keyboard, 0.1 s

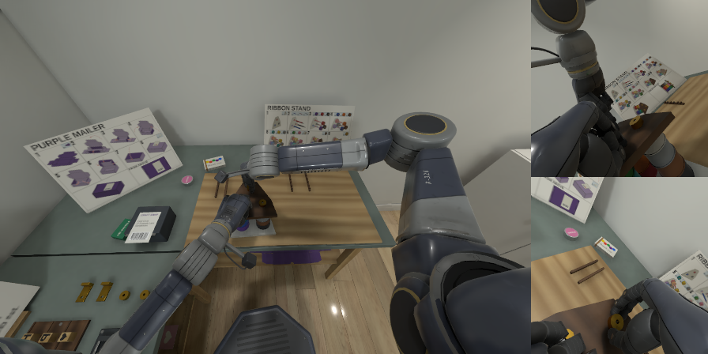R -54 478 398, 0 100 0, -35 0 94, 17, tips 14 30 124, 24 61 126, 6 63 125, -10 41 57, -22 41 51. L -53 489 316, 22 81 55, -29 59 -75, 0, tips 21 -44 80, 17 -51 125, 6 -44 75, -10 -40 66, -23 -38 59. Base. Camera 642, 0 73 68, 100 0 0

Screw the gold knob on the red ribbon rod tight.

R> r1 e12 x15 ring 0 1 -1
